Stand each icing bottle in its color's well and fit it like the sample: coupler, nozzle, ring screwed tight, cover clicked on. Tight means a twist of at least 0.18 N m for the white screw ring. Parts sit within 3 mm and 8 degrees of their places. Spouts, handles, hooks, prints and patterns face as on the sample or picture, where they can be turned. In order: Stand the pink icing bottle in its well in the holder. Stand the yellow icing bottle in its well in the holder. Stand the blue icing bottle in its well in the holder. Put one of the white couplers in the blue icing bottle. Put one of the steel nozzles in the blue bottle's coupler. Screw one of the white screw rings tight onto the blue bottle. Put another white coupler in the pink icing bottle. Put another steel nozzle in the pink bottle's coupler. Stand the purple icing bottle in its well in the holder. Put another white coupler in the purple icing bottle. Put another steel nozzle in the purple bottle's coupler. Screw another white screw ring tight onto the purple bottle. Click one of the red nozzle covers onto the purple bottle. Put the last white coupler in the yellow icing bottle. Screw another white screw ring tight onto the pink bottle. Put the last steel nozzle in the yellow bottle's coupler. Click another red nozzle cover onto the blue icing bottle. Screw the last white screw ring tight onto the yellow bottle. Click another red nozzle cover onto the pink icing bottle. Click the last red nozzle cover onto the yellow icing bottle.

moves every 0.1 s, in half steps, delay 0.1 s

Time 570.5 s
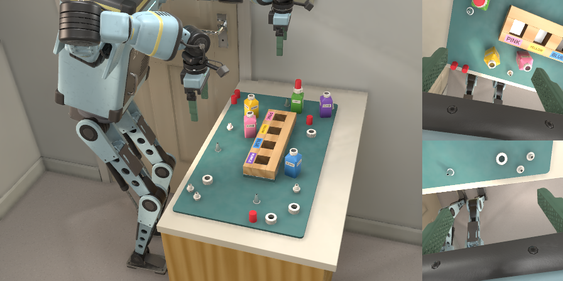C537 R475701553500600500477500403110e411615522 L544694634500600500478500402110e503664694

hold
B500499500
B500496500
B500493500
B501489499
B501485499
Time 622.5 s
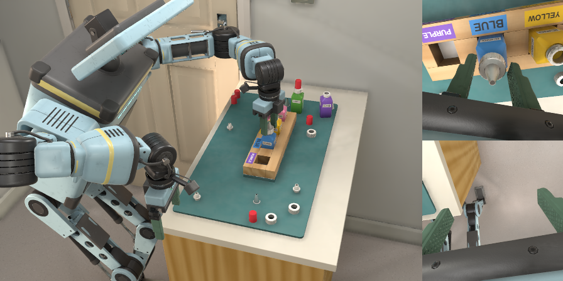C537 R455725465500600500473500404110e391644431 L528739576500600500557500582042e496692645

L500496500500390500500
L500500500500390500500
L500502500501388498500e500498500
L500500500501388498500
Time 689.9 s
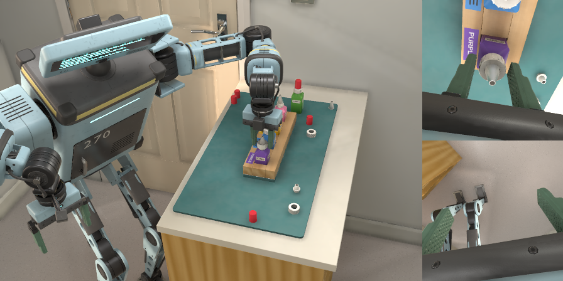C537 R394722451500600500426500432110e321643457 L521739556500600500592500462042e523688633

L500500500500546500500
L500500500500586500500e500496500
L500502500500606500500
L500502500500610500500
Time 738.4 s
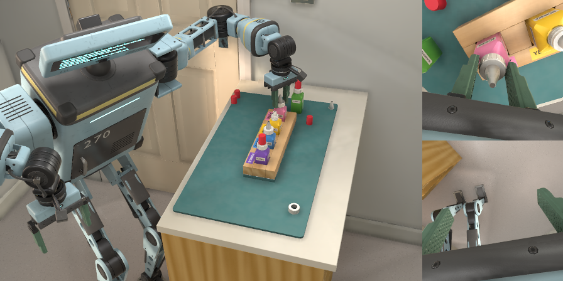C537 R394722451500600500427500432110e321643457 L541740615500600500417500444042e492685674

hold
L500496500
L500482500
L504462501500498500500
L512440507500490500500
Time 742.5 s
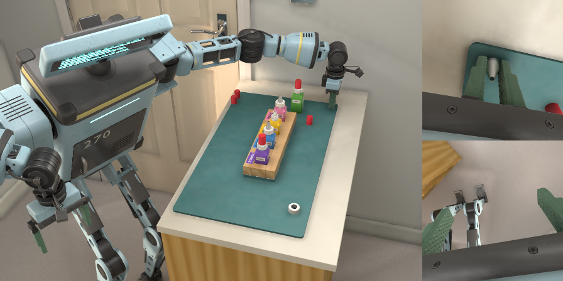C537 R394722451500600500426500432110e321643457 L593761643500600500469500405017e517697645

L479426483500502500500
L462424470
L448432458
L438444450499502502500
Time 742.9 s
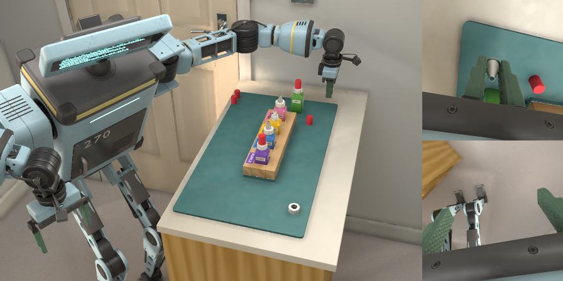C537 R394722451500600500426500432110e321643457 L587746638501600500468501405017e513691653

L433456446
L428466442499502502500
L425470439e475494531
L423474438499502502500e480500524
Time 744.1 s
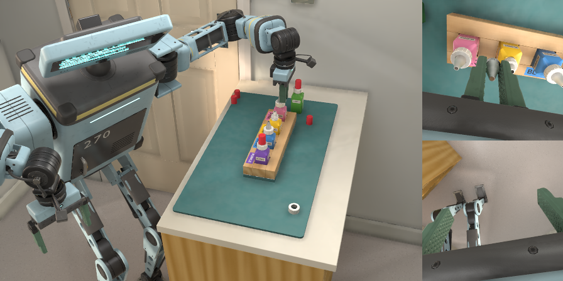C537 R394722451500600500426500432110e321643457 L540726600501600501464501407017e502686665

L468502472
L486504486
L495502496
hold
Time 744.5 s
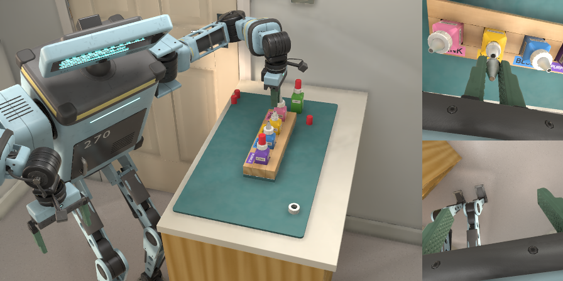C537 R394722451500600500427500432110e321643457 L535726595500600500464500407017e504686664

hold
L501514498
L501528498
L500534500
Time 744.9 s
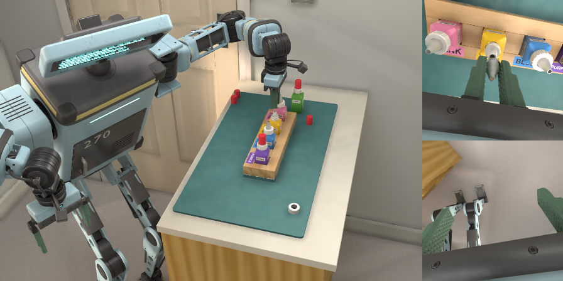C537 R394722451500600500427500432110e321643457 L534728595500600500464500407017e504686664

L500532500
L500526500
L500520500
L500514500
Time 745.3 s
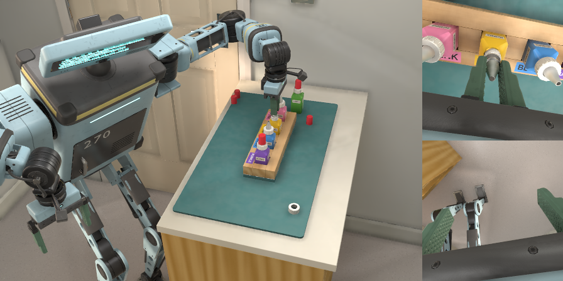C537 R394722451500600500426500432110e321643457 L534735595500600500464500407017e503686664

L500510500
L500506500
hold
hold
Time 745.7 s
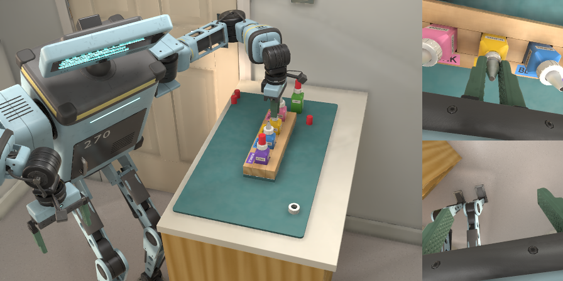C537 R394722451500600500426500432110e321643457 L534736595500600500464500407017e503686665

L500500500500500500511
hold
hold
hold
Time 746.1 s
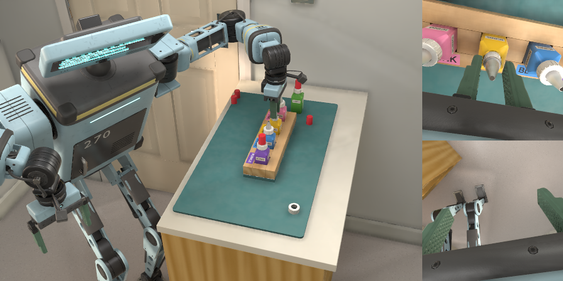C537 R394722451500600500426500432110e321643457 L534736595500600500464500407028e503686665

L500492500
L500476500
L505454504
L513434510
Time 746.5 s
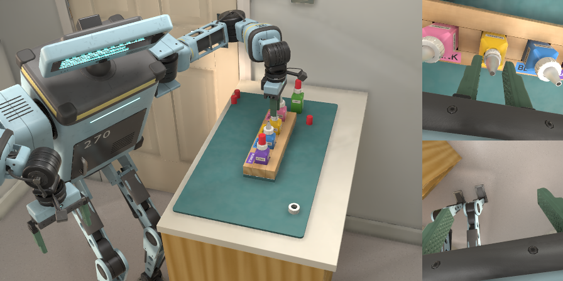C537 R394722451500600500426500432110e321643457 L535733595500600500464500407028e503686664

L532440523
L555464541
L570494551e499504504
L575518555e499506504
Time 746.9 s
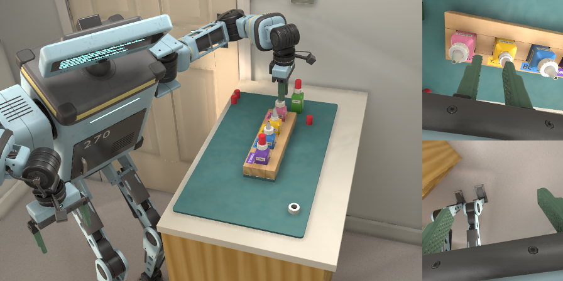C537 R394722451500600500427500432110e321643457 L543722601500600500464500407028e503685664

L572534552501500498507e499504502
L569544549
L563556546
L559566542
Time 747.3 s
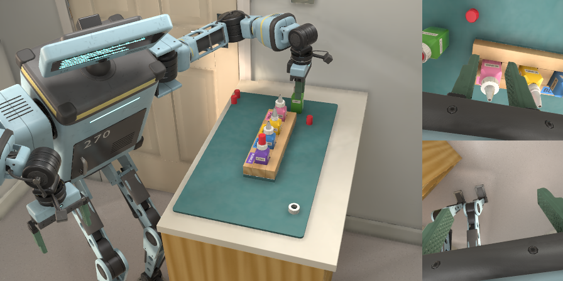C537 R394722451500600500426500432110e321643457 L559730613500600500464500407035e503686664

L547572533
L535576525
L522568515
L510552506
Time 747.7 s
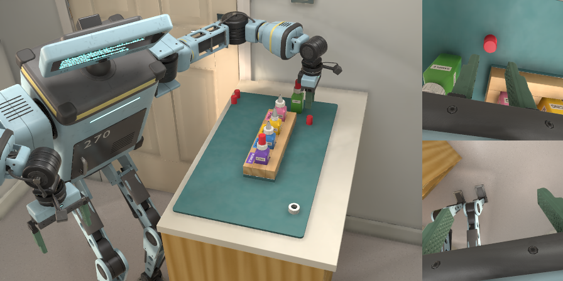C537 R394722451500600500427500432110e321643457 L568746619500600500464500407035e505687663

L504530501
L500512500
hold
hold
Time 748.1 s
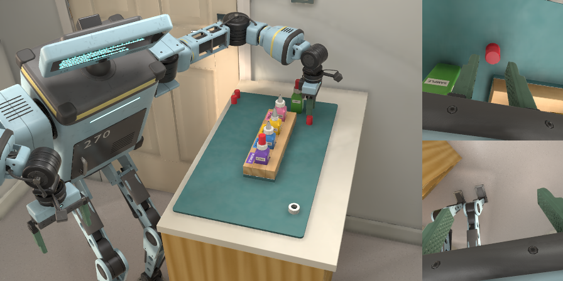C537 R394722451500600500427500432110e321643457 L569752620500600500464500407035e505688662

hold
L500516500
L501532498
L501544498499500502500
L500544500
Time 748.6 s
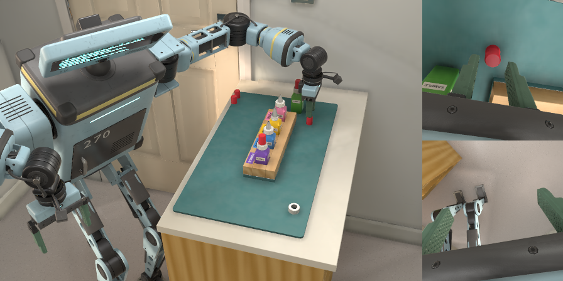C537 R394722451500600500427500432110e321643457 L569755620501600500464501407035e506688662

L500532500
L500518500
hold
hold
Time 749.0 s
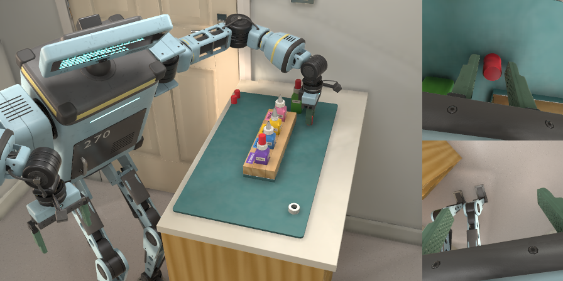C537 R394722451500600500427500432110e321643457 L569762620500600500464500407035e507689661

L500500500500500500485
hold
hold
hold
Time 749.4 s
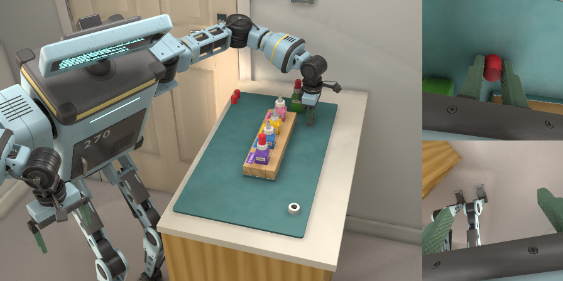C537 R394722451500600500426500432110e321643457 L569762620500600500464500407022e507689661

L500496500
L500482500500500500497
L500460500
L500434500500496500500
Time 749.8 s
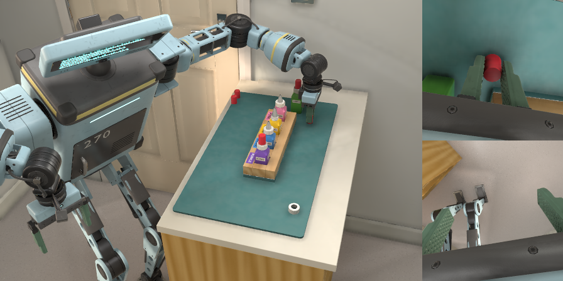C537 R394722451500600500427500432110e321643457 L569760620500600500464500407022e507689661

L498414499500492500500
L489406489500490500500
L477404476500490500500
L462416459500490500500
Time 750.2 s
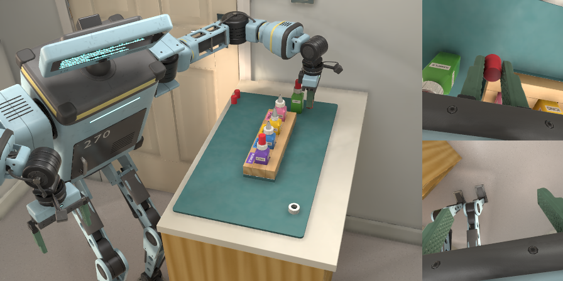C537 R394722451500600500426500432110e321643457 L567741618500600500469500405022e505687663

L448434445500490500500
L438450433500490500500
L434462427500490500500
L431472424499490502500
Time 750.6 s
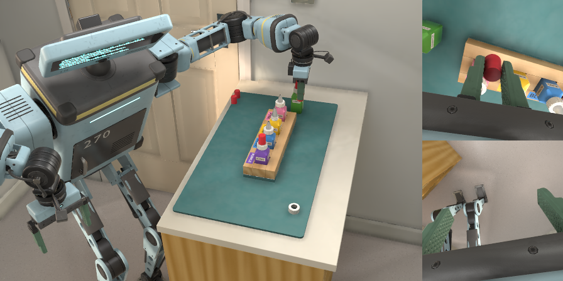C537 R394722451500600500426500432110e321643457 L556727605501600500477500403022e505686663

L429478425499490502500
L427480422499490502500
L431480424500490500500
L433484429500490500500
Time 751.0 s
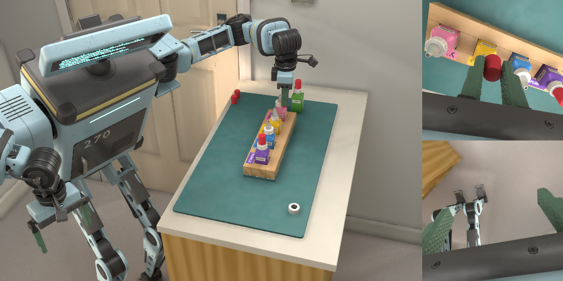C537 R394722451500600500426500432110e321643457 L540722589501600500484500401022e509687658

Re502500501 L439490435499490502500e527500459
L455500450499488502500
L472504468500490500500
L484508485499494502500
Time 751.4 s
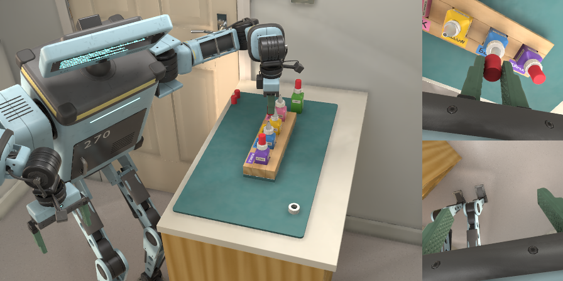C537 R394722451500600500426500432110e321643457 L529721576501600500492500400022e515688649

hold
hold
hold
L498512499500500500494
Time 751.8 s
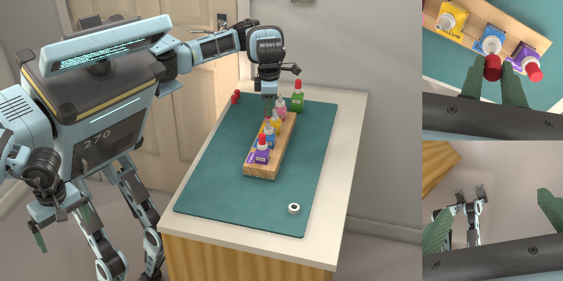C537 R394722451500600500427500432110e321643457 L527721575500600500494500400022e516688648

L497526501
L497538501500500500494
L500542500
L500536500
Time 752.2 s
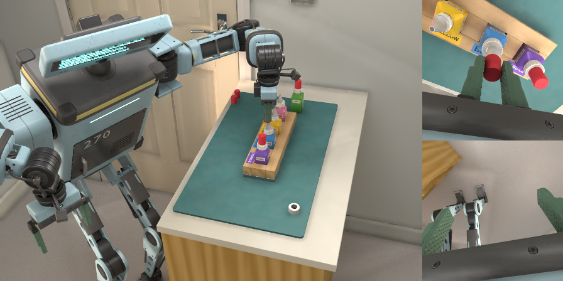C537 R394722451500600500427500432110e321643457 L527728575500600500494500400022e515689649

L500528500
L500520500
L500516500
L500516500
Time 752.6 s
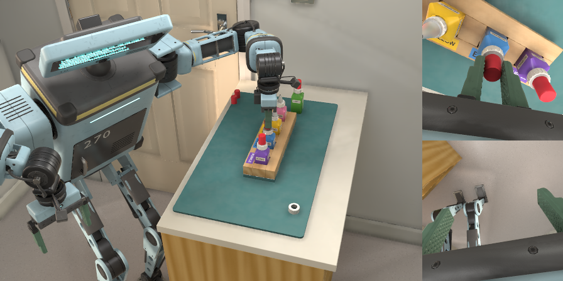C537 R394722451500600500426500432110e321643457 L527733575500600500494500400022e514690650

L498520499
L497526501
L498530499
L498532499
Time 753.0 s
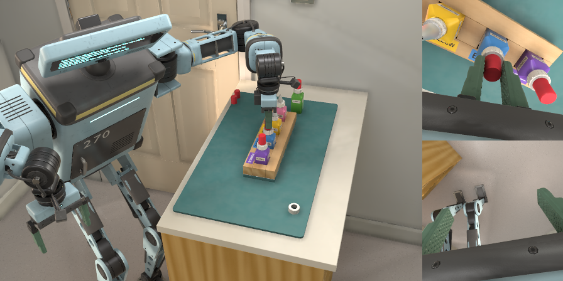C537 R394722451500600500427500432110e321643457 L527733575501600499494499400022e514690651

hold
L496532500
hold
hold
L498516499
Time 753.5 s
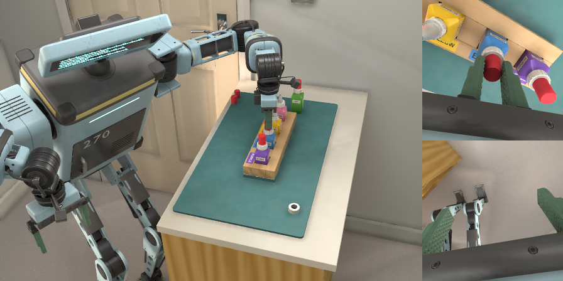C537 R394722451500600500427500432110e321643457 L527733575501600499494499400022e514690650

L498504499501502503511
L498502499
L497500501500500500500
L497498501
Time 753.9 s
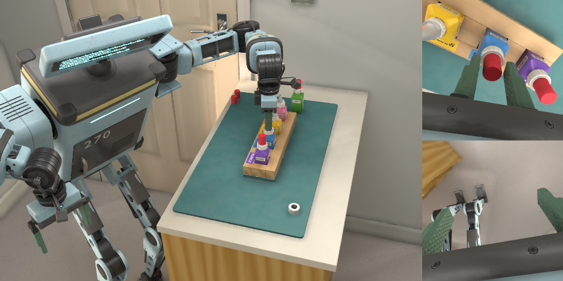C537 R394722451500600500426500432110e321643457 L527734575500600500493500400033e514690650

L500496500
L500482500
L501464498
L503442488
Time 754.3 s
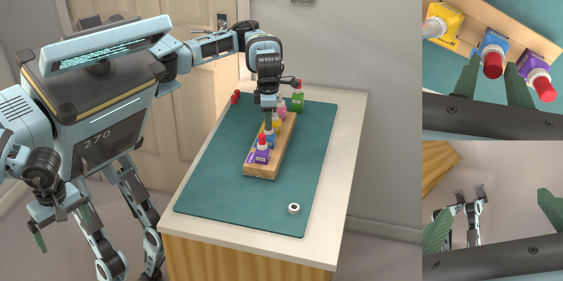C537 R394722451500600500426500432110e321643457 L527732575500600500494500400033e514690650

L505430476
L510446446e534490436
L516476420
L521508407
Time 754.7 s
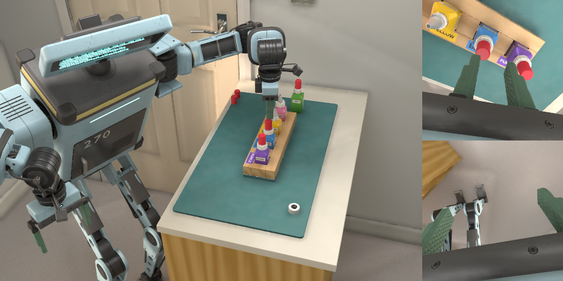C537 R394722451500600500427500432110e321643457 L528719569500600499494499400033e519688642

L519530408
L518542410
L519544413
L519546413
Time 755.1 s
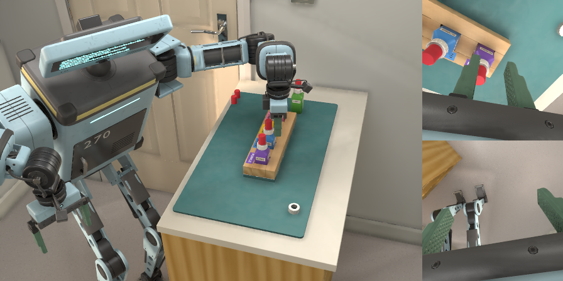C537 R394722451500600500427500432110e321643457 L533724550500600500494500400033e525690623

L519546413500500500512
L519546413e502512419
L519550413e497512419
L518554417e493514424
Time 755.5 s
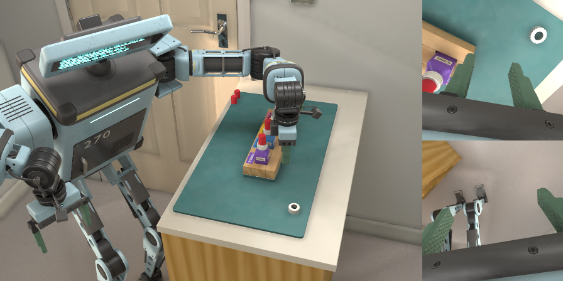C537 R394722451500600500427500432110e321643457 L537734531499600501494501400045e527694605

L515560422e489522425
L515562433e486524437
L512566447
L508556469499500497500
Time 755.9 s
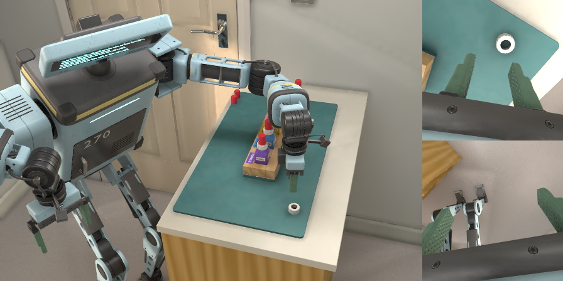C537 R394722451500600500427500432110e321643457 L540746514499600501494501400045e525698588

L503540486
L503522497
hold
hold
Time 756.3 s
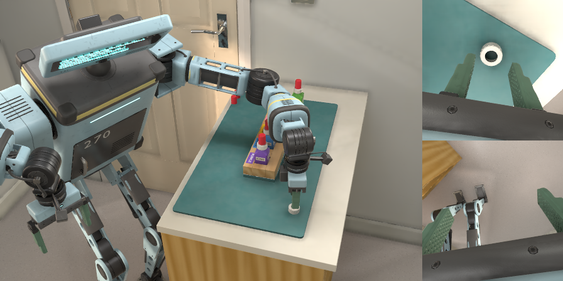C537 R394722451500600500427500432110e321643457 L541755509500600500494500400045e523702583

hold
L501516503
L500532504
L501538503
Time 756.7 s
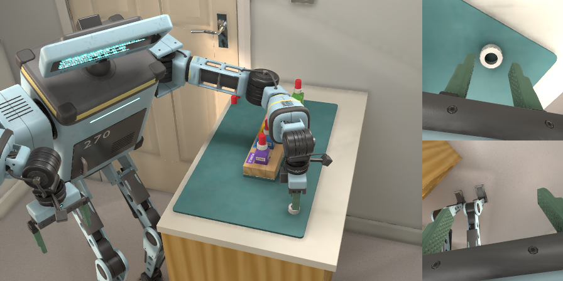C537 R394722451500600500426500432110e321643457 L541757510500600500494500400045e523702584

L500534500
L500524500
L500516500
hold
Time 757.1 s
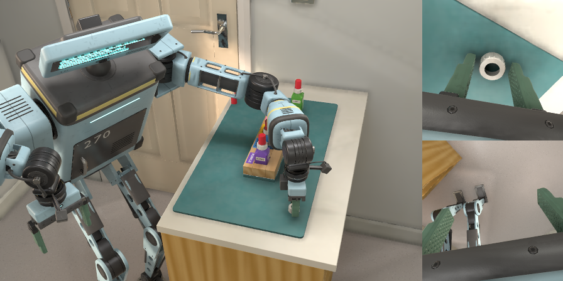C537 R394722451500600500426500432110e321643457 L542764510500600500494500400045e522706584

hold
L500500500500500500483
hold
hold
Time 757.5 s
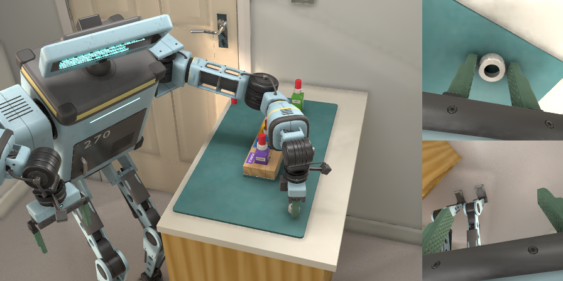C537 R394722451500600500426500432110e321643457 L542764510500600500494500400034e522706584

hold
L500496500500498500500
L500482500500486500495
L499462502500472500500
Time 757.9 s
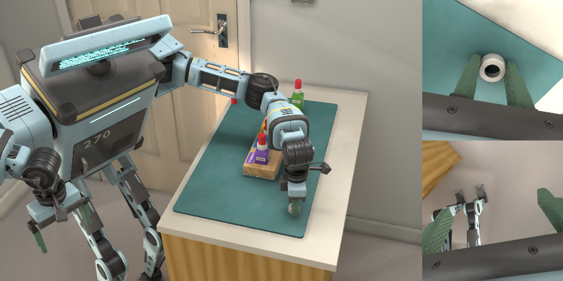C537 R394722451500600500426500432110e321643457 L541764510500600500496500400032e522706584

L500436504500466500500e507470505
L499418513500466500500e509460514
L497410531500466500500
L494418554500464500500
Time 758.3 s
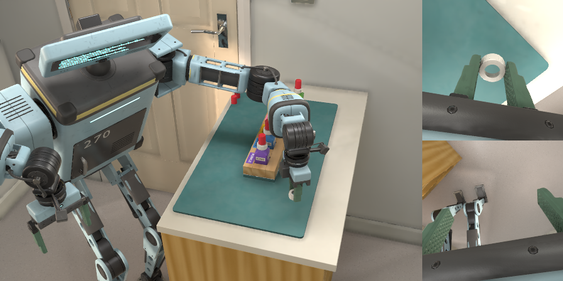C537 R394722451500600500427500432110e321643457 L541749512501600500520500402032e524700585

L495432573500464500500
L494444586499466502500
L493460594501466503500
L491468600501466503500
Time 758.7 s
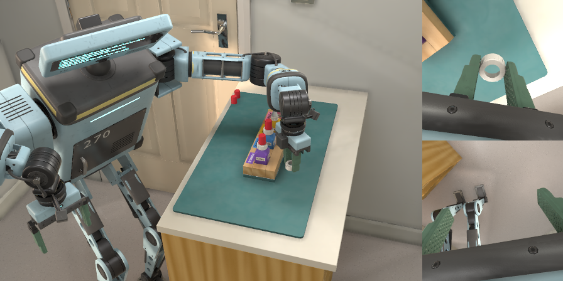C537 R394722451500600500427500432110e321643457 L540735528501600499546499411032e527695600

L490474601500466500500e496482599
L492476602500466500500
L492476602501466503500
L493476600501466503500
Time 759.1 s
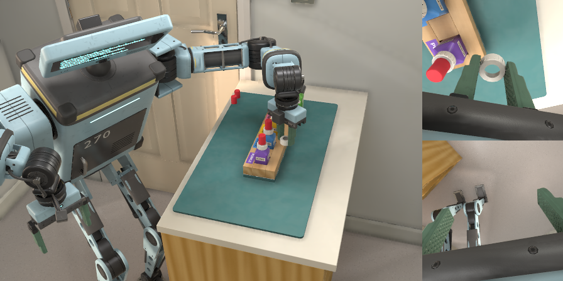C537 R394722451500600500426500432110e321643457 L538728550501600499567499426032e526692621

L493476600502466501500
L492474602500466500500
L492476602500466500500
L491480600502466501500
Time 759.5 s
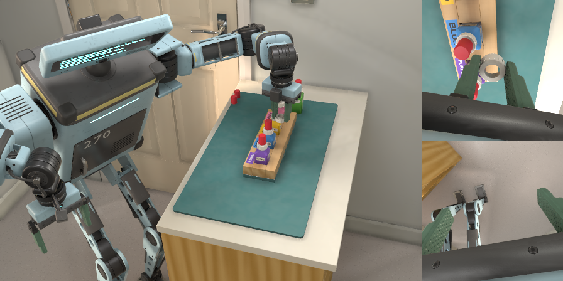C537 R394722451500600500427500432110e321643457 L536723572501600499584499446032e519690642

L493488596501464503500
L494496586499466502500
L495508562500466500500
L497518535500468500500
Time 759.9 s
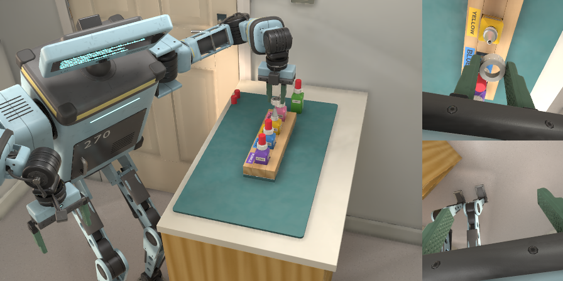C537 R394722451500600500427500432110e321643457 L535721592500600499595500470032e508687659

L499514514502480501500
hold
hold
hold
